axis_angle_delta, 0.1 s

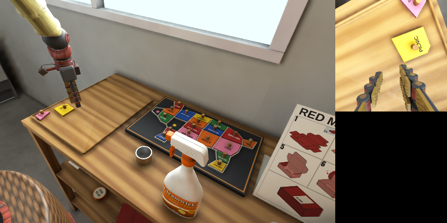R 422 455 932, 1 -1 -100, 18 98 0, 34. Base. Camera 216 -310 1450, 57 54 -63, 72 -69 6

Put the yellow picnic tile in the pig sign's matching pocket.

position: -2.8 4.4 -0.9; rotation: 0.31 0.17 -0.93 2.1
base: 0.0 0.0 0.0
